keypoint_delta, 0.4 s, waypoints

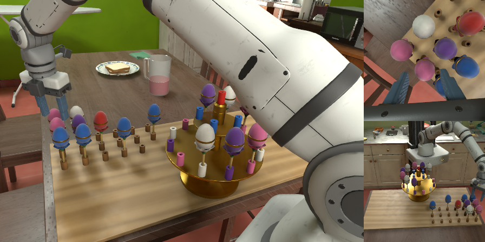R -326 369 656, 3 99 10, 96 0 -28, 52. Base. Camera 535, 3 49 87, 100 -7 0

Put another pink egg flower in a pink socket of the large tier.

R498550501500500499500500499 B500500500
